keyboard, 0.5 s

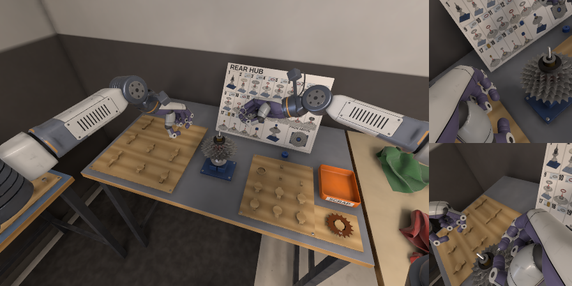R 80 377 499, -80 53 -27, -26 10 96, 2, tips 17 34 106, 18 57 108, 7 44 66, -10 41 60, -21 40 54. L -104 430 508, 22 97 -14, -56 1 -83, 16, tips 17 -25 106, 17 -69 108, 6 -43 74, -10 -40 66, -21 -39 60. Base. Head -17 43. Camera 592, 0 69 73, 100 0 0

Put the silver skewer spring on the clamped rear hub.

R> a61 f14 s8 k1 q4 j12 x2
